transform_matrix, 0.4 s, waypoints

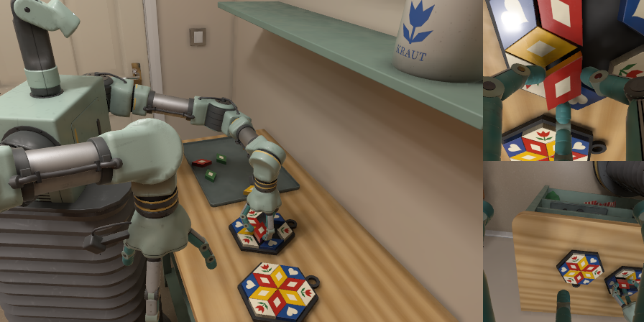R 355 -373 284, 0 0 -100, 0 100 0, 142, tips 0 -82 147, 71 41 147, -71 41 147. L 539 22 51, 0 0 -100, 64 77 0, 42, tips 0 28 146, 26 -14 146, -25 -14 146. Base. Camera 468 -773 749, 0 86 -51, 100 2 4
right matrix: -1.000 0.002 0.000 0.355 0.002 1.000 0.002 -0.373 0.000 0.002 -1.000 0.284; gripper: 0.142; thumb: 0.000 -0.082 0.147; index: 0.071 0.041 0.147; middle: -0.071 0.041 0.147
left matrix: -0.770 0.638 0.004 0.539 0.638 0.770 0.002 0.022 -0.002 0.005 -1.000 0.051; gripper: 0.042; thumb: 0.000 0.028 0.146; index: 0.026 -0.014 0.146; middle: -0.025 -0.014 0.146
base: 0.000 0.000 0.000

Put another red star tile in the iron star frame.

right matrix: -1.000 0.002 0.000 0.355 0.002 1.000 0.001 -0.374 0.000 0.001 -1.000 0.284
left matrix: -0.770 0.639 0.004 0.538 0.639 0.770 0.003 0.021 -0.002 0.005 -1.000 0.044; gripper: 0.027; thumb: 0.000 0.024 0.145; index: 0.018 -0.010 0.144; middle: -0.019 -0.013 0.144
